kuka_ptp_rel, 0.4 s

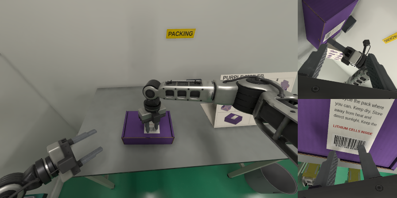R joints 76 15 -97 87 88 -83 47, 385 -14 102, -21 0 -98, 42 -90 -9, 36. L joints 31 91 -97 135 -102 -32 -94, 291 197 171, 70 -66 -27, 51 19 84, 66. Torso joints 487. Base. Head 0 45. Camera 121 0 563, 71 0 -71, 0 -100 0

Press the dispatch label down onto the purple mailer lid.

R: PTP_REL {A1 -1.22, A2 -0.33, A3 -0.52, A4 -1.17, A5 -0.93, A6 0.91, A7 -0.67}
L: PTP_REL {A1 -0.16, A2 1.61, A3 0.13, A4 -0.30, A5 -3.02, A6 -0.34, A7 3.46}
